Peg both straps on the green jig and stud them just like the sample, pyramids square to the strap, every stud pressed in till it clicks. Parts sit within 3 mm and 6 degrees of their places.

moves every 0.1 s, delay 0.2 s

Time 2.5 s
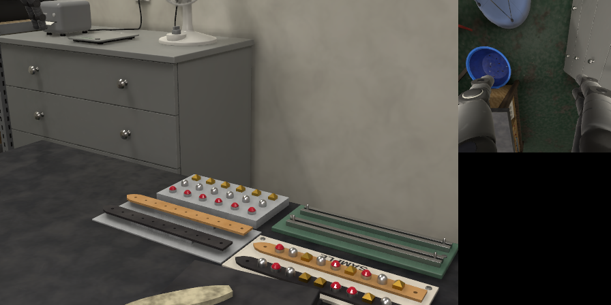C519 R352540637499600500560500580152t500408677i515590678m485590678e273433562

R499499501
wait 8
Rt500501500i500499500m500499500
R499498500t500509500i500491500m500491500
R499497500t500512500i500488500m500488500
Rt500511500i500489500m500489500
Rt500509499i500490499m500490499
Rt500507499i500489499m500489499
Rt500506500i500489500m500489500
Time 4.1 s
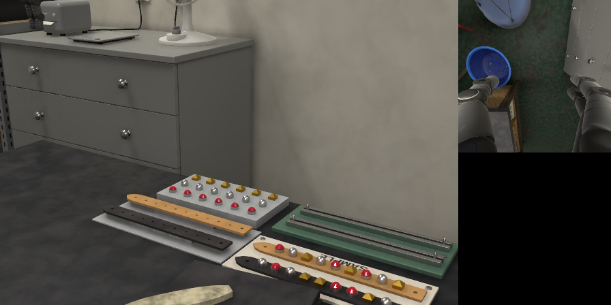C519 R352540637499600500560500580136t500420677i515578679m485578679e273433562

Rt500506500i500488500m500488500
Rt500507500i500488500m500488500
R499498501t500508500i500488500m500488500
Rt500508500i500488500m500488500
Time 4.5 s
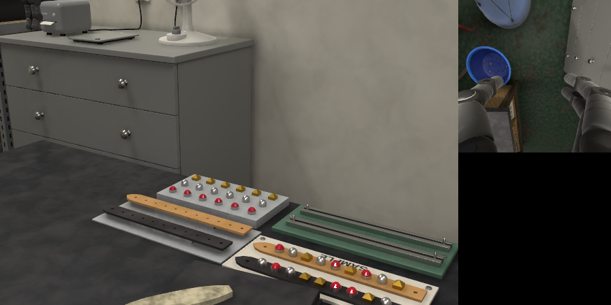C519 R352540637499600500560500580115t500428677i515566678m485566678e273433562

Rt500509500i500488499m500488499
R499499501t500509500i500488494m500488494
Rt500509500i500488489m500488489
Rt500509500i500487484m500487484
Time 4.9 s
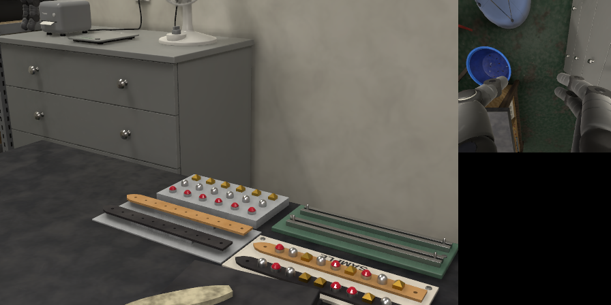C519 R352540637499600500560500580091t500437677i515551678m485551678e273433562

Rt500510499i500489487m500489487
Rt500512493i500490493m500490493
Rt500512488i500491498m500491498 B502502500
Rt500512484i500494500m500494500 B507506499
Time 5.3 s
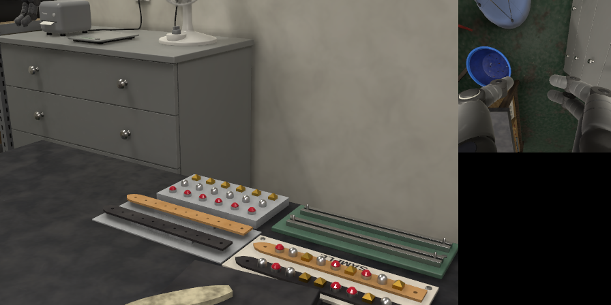C519 R352540637499600500560500580063t500449677i515534662m485534662e273433562

Rt500511488i500496500m500496500 B512511499
Rt500509493 B517516498
Rt500507498 B523520497
Rt500506500 B528525497
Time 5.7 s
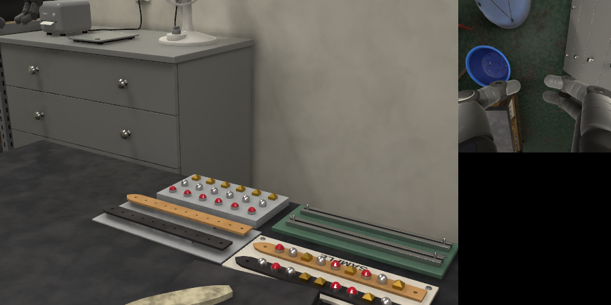C519 R356539637500600500560500580039t500465661i515526660m485526660e277433562

Rt500494502i500499499m500499499 B533529497
Rt500503500i500499500m500499500 B537533496
B540537496
B544540496
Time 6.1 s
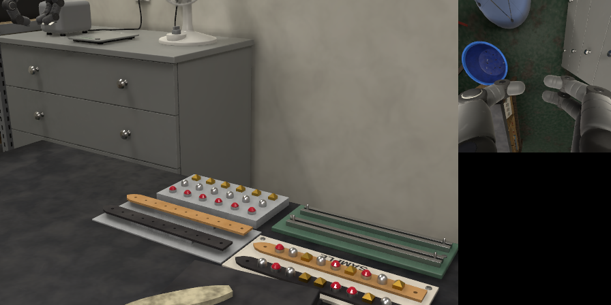C519 R372539637500600500561500579031t500471659i515525660m485525660e292433562

B547541495
B549543495
B550545495
B552547494
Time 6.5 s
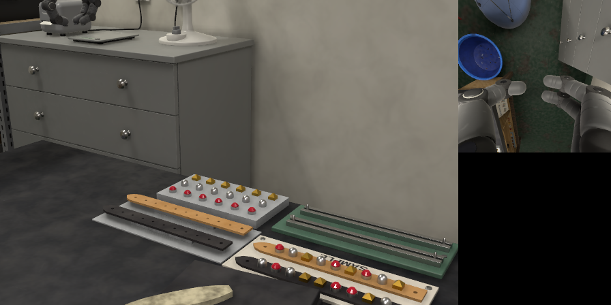C519 R398540636499600500562500578028t500474659i515524660m485524660e317433563

B553547494
B552546495
B551545495
B550545495
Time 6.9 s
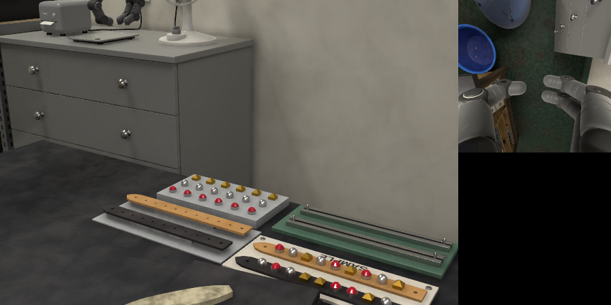C519 R428540635499600500564500577028t500474659i515524660m485524660e346433563

B547543495
B546541495
B543538496
B538534497
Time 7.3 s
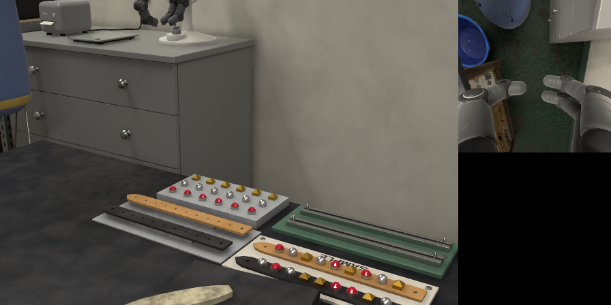C519 R458540633499600500565500576028t500474659i515524660m485524660e374433563

B534531496
B530526497
B525522498
B520518498
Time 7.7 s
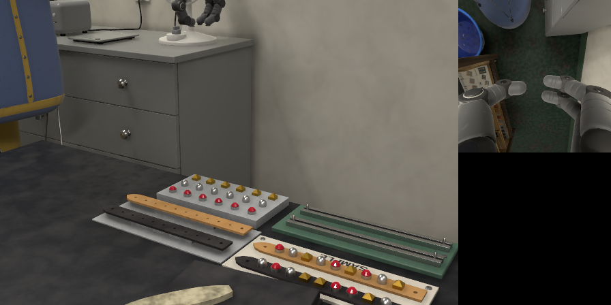C519 R481540632499600500566500575028t500474659i515524660m485524660e396433562

B515513498
B509508499
hold
B504502499
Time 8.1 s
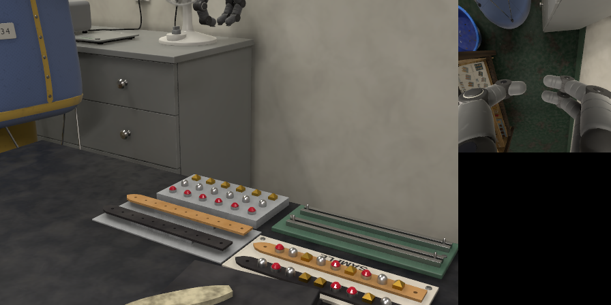C519 R493540631499600500566500575028t500474659i515524660m485524660e408433561

B511503499
B519506498
B527508497
B534510497
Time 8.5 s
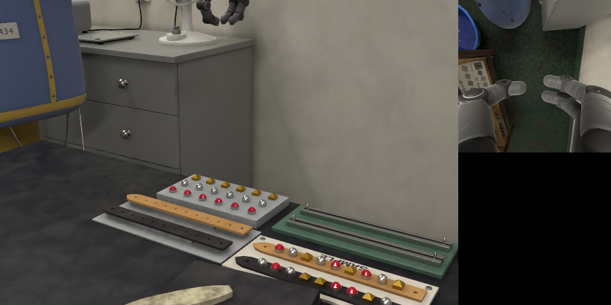C519 R495539630500600500566500575028t500474659i515524660m485524660e411433560

B539512497
B544514496
B549515496
B553516496
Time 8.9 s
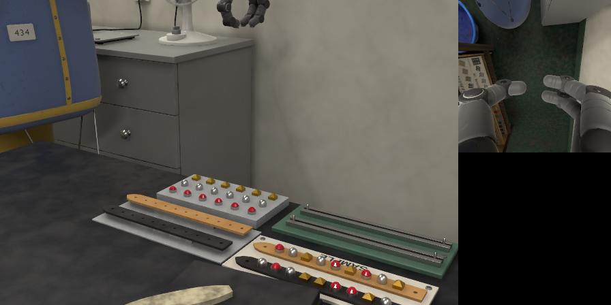C519 R510540621499600500567500574028t500474659i515524660m485524660e424433553

B553516495
B553516495
B553516495
B550515496
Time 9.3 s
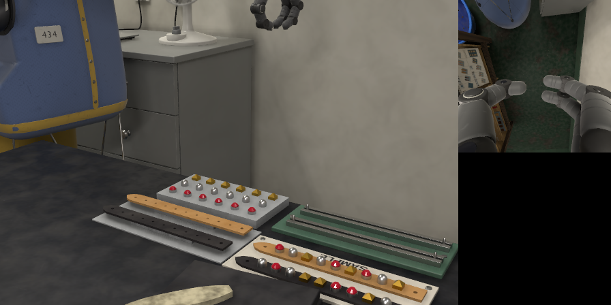C519 R531540609499600500568500573028t500474659i515524660m485524660e444433542

B546514496
B541513496
B536511497
B529509498
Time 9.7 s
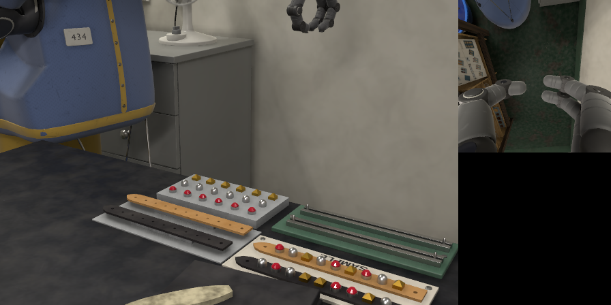C519 R551540596499600500569500572028t500474659i515524660m485524660e463433531

B521507498
B513504499
B506501500
hold
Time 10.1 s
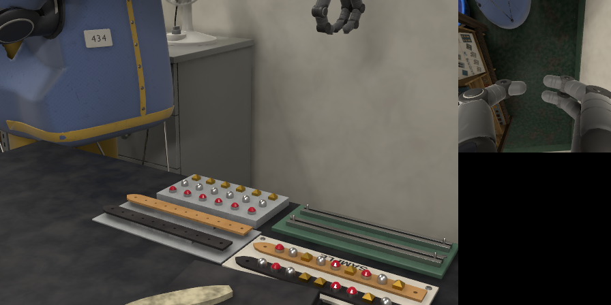C519 R563540589499600500570500572028t500474659i515524660m485524660e475433524

hold
hold
hold
R494502492
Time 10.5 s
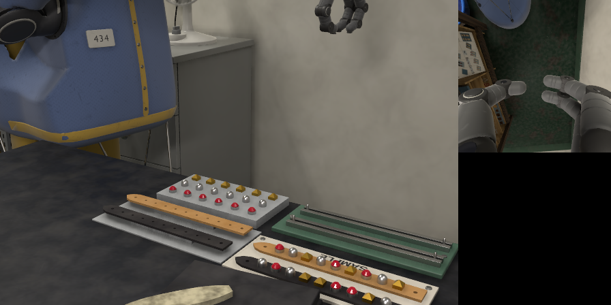C519 R564539588499600500570500572028t500474659i515524660m485524660e476433523

R487504481500499499500
R479507468
R473509459500499500500e478501460
R471511455500498500500e474501459
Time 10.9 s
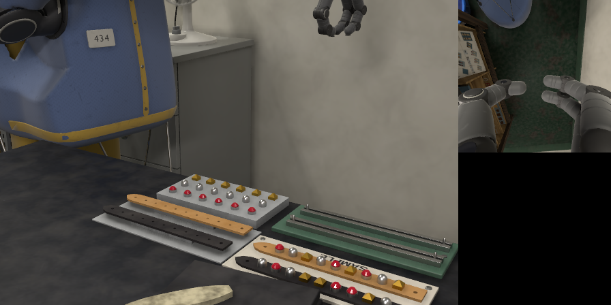C519 R562541584500600500569500572028t500474659i515524660m485524660e474433518

R471511455499498500500e474503460
R471511456e474505461
R472511457500498501500e473505463
R472511456500498501500e471505465
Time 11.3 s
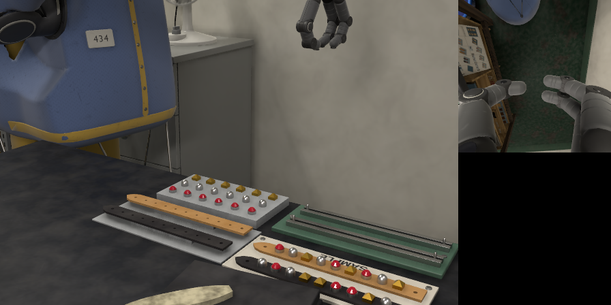C519 R549546564501600500567499574028t500474659i515524660m485524660e462434499

R472510455e470506466
R472511456499499501500e469507467
R472511456499498501500e468507469
R472511456499498501500e467507470
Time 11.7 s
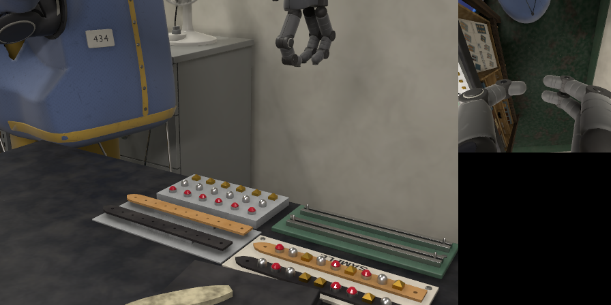C519 R536551544500600501566499575028t500474659i515524660m485524660e448436483

R472511457499498500500e466507472
R472512456e465508473
R472511455499499501500e465509475
R472510457500498501500e465510476
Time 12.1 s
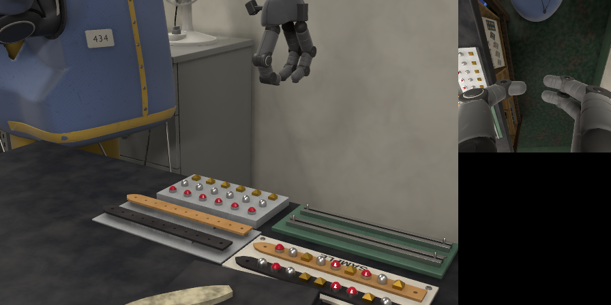C519 R524557524501600501563499577028t500474659i515524660m485524660e433439469

R471511456e463511477
R471511456499499501500e464511480
R472511456499498501500e464512481
R473510457499498500500e464512482
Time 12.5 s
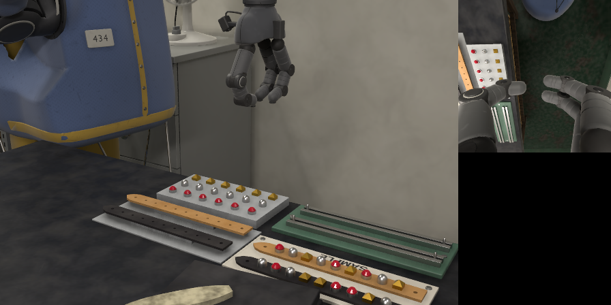C519 R511563504500600501562499579028t500474659i515524660m485524660e416443458

R472511457e464512484
R472511457499499500500e465512486
R472510456499498501500e465513487
R472510456499498501500e466514488
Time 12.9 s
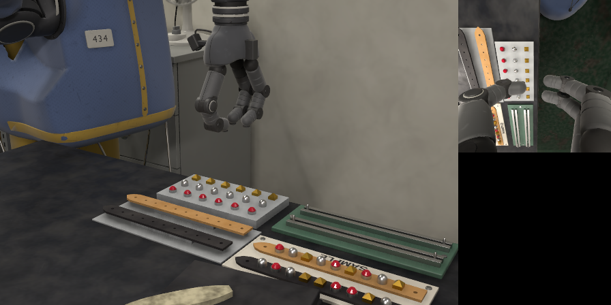C519 R498568484500600501560499580028t500474659i515524660m485524660e399448450

R471511456e466514489
R471510456499499500500e467514491
R472510458499498500500e469514492
R477509465
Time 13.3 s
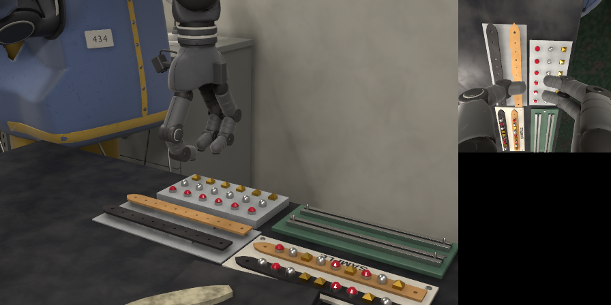C519 R485574463500600501558499582028t500474659i515524660m485524660e382454445

R483506473
R488504482498499501500
R491502487
R495501492
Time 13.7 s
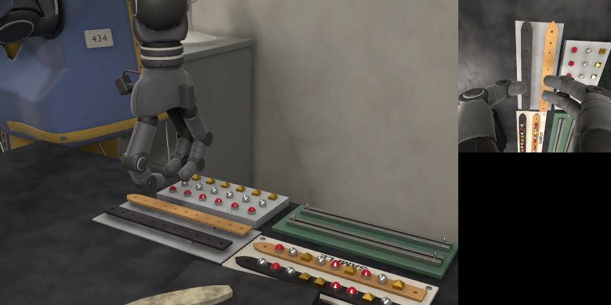C519 R475578447501600501556499583028t500474659i515524660m485524660e370459442

R497500497
R499499500500500500500
R500498501
hold
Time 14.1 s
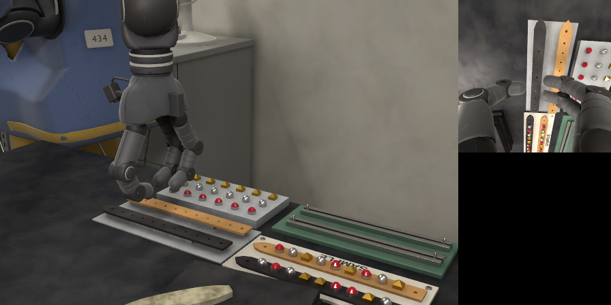C519 R472579442500600500555500583028t500474659i515524660m485524660e368461441

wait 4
R501498502
hold
hold
hold
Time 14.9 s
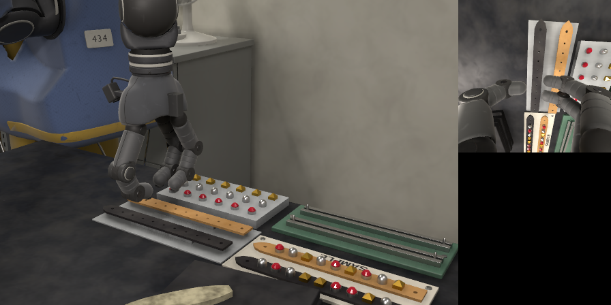C519 R472579442500600500555500583028t500474659i515524660m485524660e368461441

R501506502e503503499
R502515503e506506497
R502518504
R502518504
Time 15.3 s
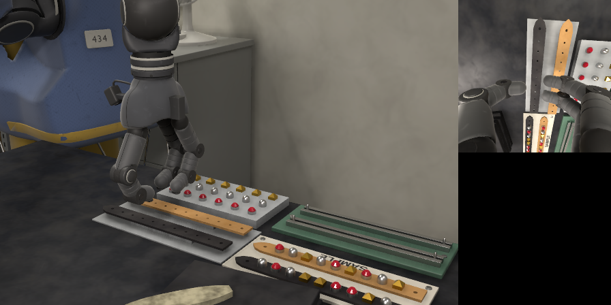C519 R473581443500600500555500583028t500474659i515524660m485524660e369461441

R502516503
R501513502
R500510501
R500508501
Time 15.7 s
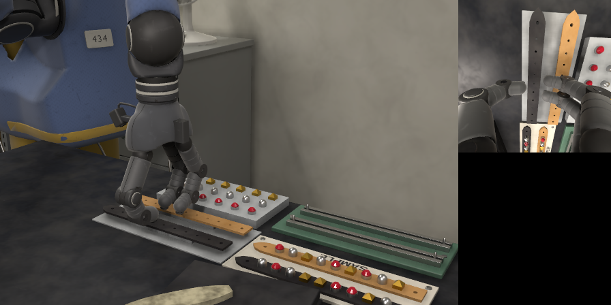C519 R474590444500600500555500583028t500474659i515524660m485524660e372465440

R500504501
hold
hold
Rt500503500i500496500m500496500
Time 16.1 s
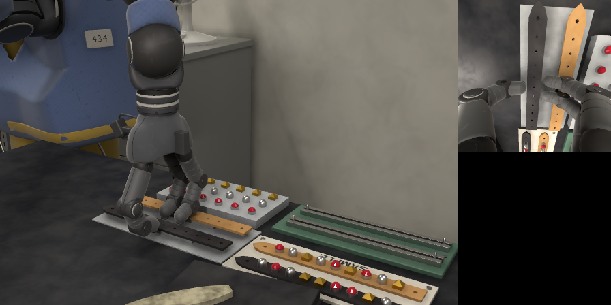C519 R473593444500600500555500583028t500474659i515524660m485524660e372467439

Rt500504500i500495500m500495500
Rt500504500i500495500m500495500
Rt500504500i500495500m500495500
Rt500503500i500495500m500495500
Rt500499500i500499500m500499500
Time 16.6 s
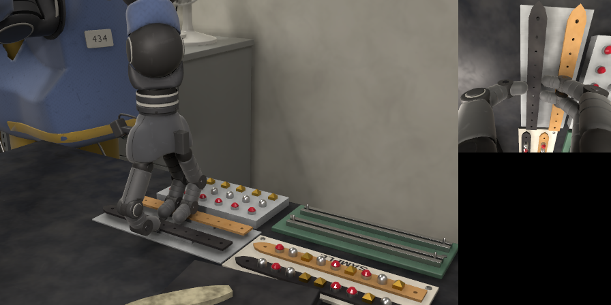C519 R473593444500600500555500583020t500477659i515520660m485520660e372467439

Rt500502498i500498498m500498498
Rt500505496i500496497m500496497
Rt500507496i500495497m500495497
hold
Rt500508496i500493497m500493497
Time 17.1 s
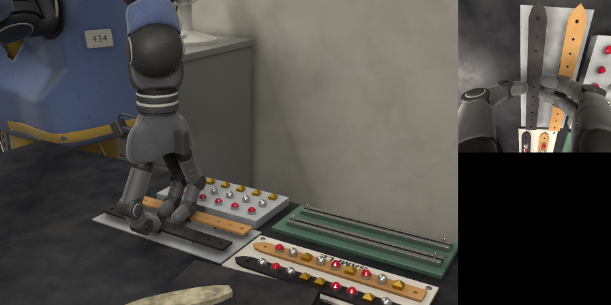C519 R473593444500600500555500583019t500477659i515518660m485518660e372467439

hold
hold
R500494501
R500490501
R502485502e500493503
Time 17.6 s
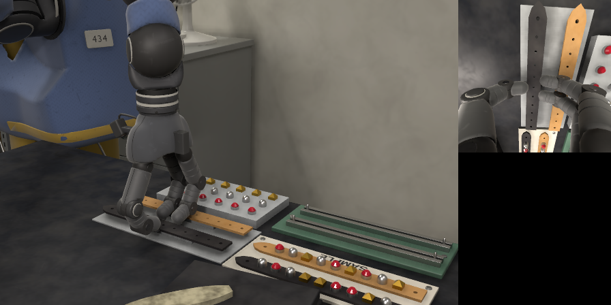C519 R473593444500600500555500583018t500477659i515518660m485518660e372467438

R506483501e504491504
R514484500
R523487500
R535493499
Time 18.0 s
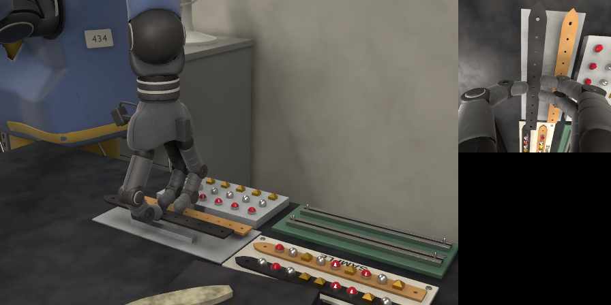C519 R475588444500600500555500583018t500477659i515518660m485518660e372464440

R545497499
R550499499e549499505
R551498498e549499507
R550498498e547503507
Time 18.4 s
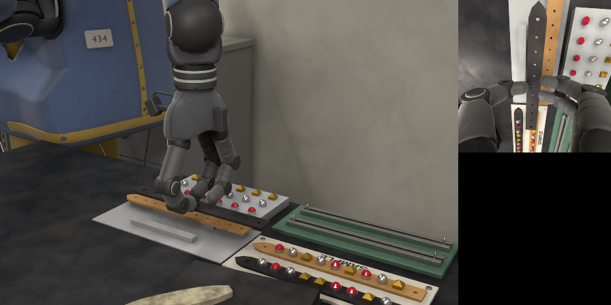C519 R490585443499600501555500583018t500477659i515518660m485518660e387462441

R549498498e546505508
R550498498e547506510
R549498498e546507511
R541501499e539508510
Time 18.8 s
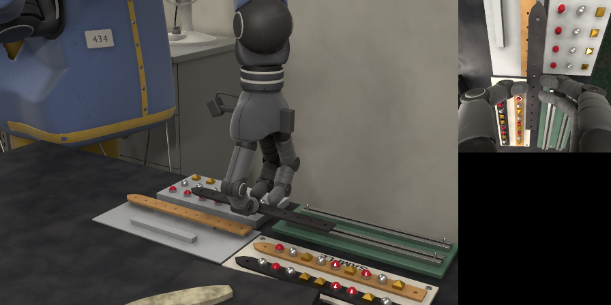C519 R512585441499600501555500583018t500477659i515518660m485518660e409462445

R531502499
R522504500
R515505500
R509504500
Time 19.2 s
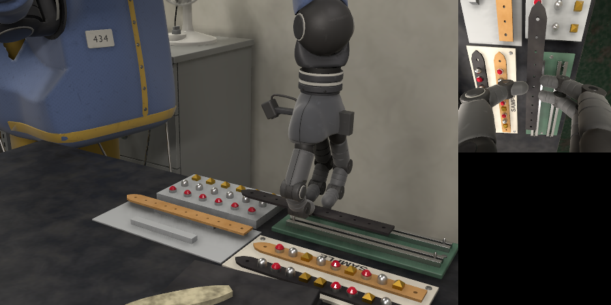C519 R531586440499600501555500583018t500477659i515518660m485518660e427464450

R505503501
hold
hold
hold
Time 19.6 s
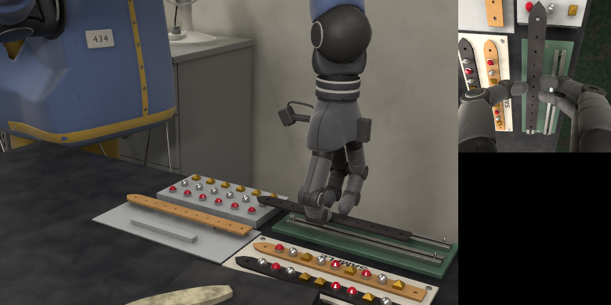C519 R536588439500600500555500583018t500477659i515518660m485518660e432466451

hold
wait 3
R507500496500499500500
R514502491
R517502489
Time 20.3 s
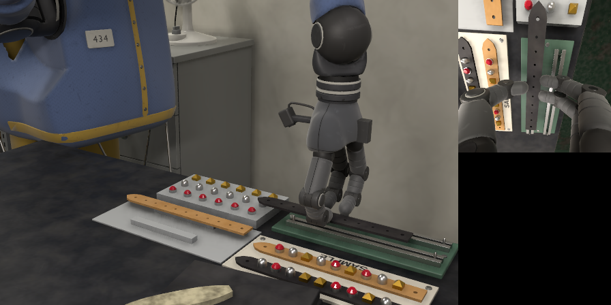C519 R536588439500600500555500583018t500477659i515518660m485518660e432466451

R516499489
R512499493
R508500495
R505500497
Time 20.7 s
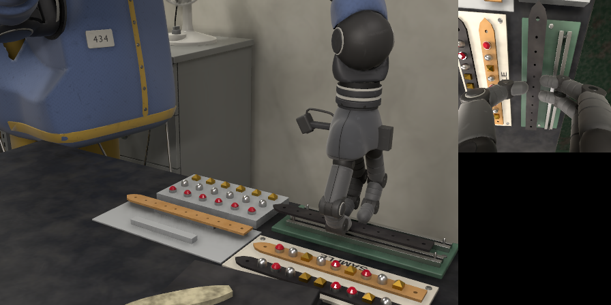C519 R543589434500600500555500584018t500477659i515518660m485518660e439469454

R503501500
R501502501
R500502501
R500502501
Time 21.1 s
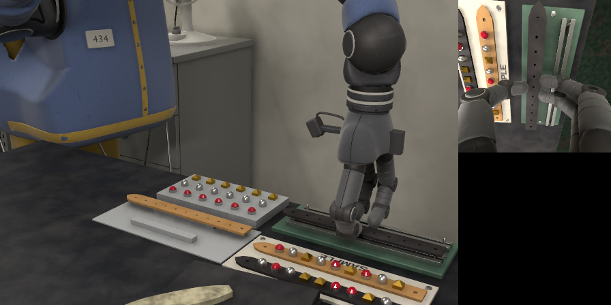C519 R545590433500600500555500584018t500477659i515518660m485518660e442470454

R500502501e504503501
R500502501
R500501502
R499501501t500509495i500494498m500494498
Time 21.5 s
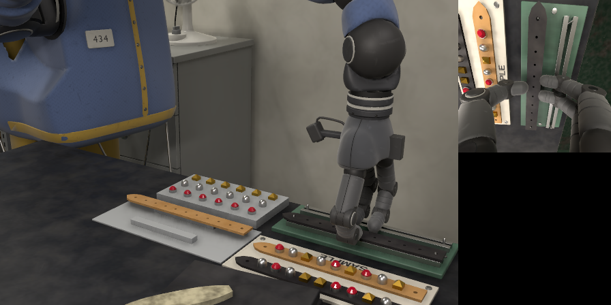C519 R545592432500600500555500584018t500477659i515518660m485518660e442471454

hold
hold
Rt500507496i500495498m500495498
Rt500502499i500498499m500498499
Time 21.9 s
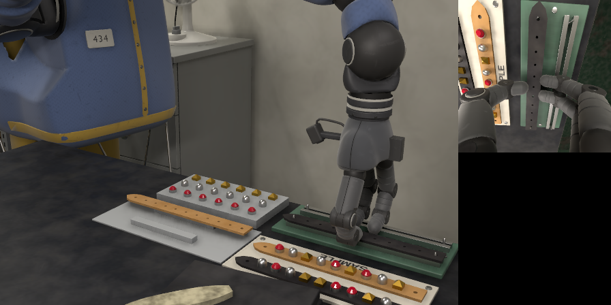C519 R545592432500600500555500584018t500477659i515518660m485518660e442471454

Rt500499500i500501500m500501500
Rt500498500i500502500m500502500
Rt500496500i500504500m500504500
Rt500495500i500505500m500505500
Rt500497500i500505500m500505500
R500498502t500499500
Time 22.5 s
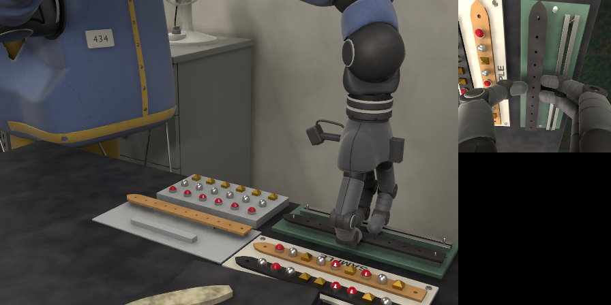C519 R545593432500600500555500584022t500476659i515520660m485520660e442471454

Rt500501500
hold
R500497501
R500493501
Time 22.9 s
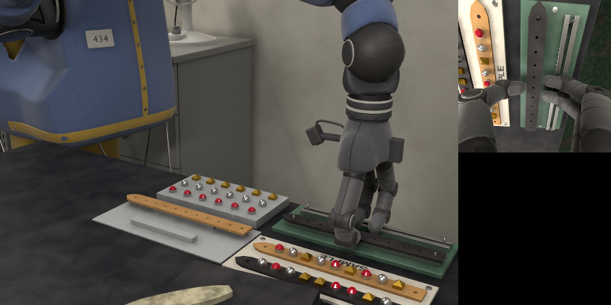C519 R545593433500600500555500584029t500473659i515525660m485525660e442471454

R500489501
R500486501
R498484502
R491488505
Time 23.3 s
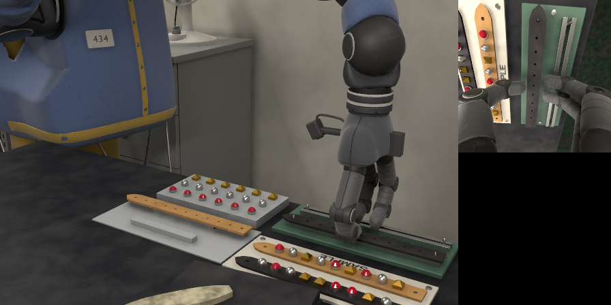C519 R545590432500600500555500584029t500474659i515525660m485525660e442470454

R481493508
R469497511e472494489
R459497515e463492486
R456498517e460495485
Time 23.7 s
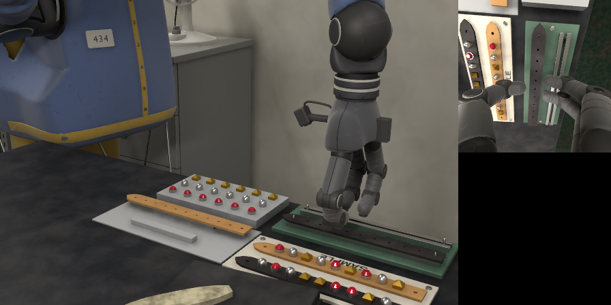C519 R539586435500600500555500584029t500474659i515525660m485525660e436467453

R455498517e460497486
R455499516e461498488
R455499516e461498489
R455499517e461499490
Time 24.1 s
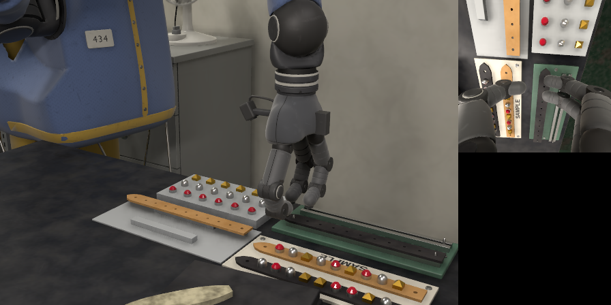C519 R520586442501600499555500584029t500474659i515525660m485525660e418463447

R456499517e463500492
R455499516e461501493
R456499515e461503493
R463499514e468503495
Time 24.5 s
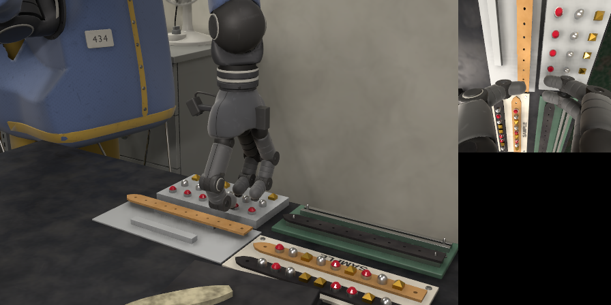C519 R500586449501600500555500584029t500474659i515525660m485525660e399461443

R472499511e477502497
R480499508
R487499506
R492499504
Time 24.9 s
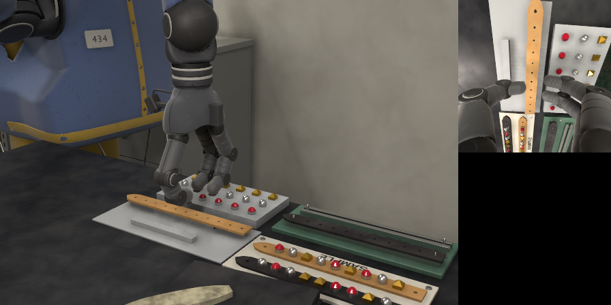C519 R484586454501600500555500584029t500474659i515525660m485525660e384461441

R495499503
hold
hold
hold
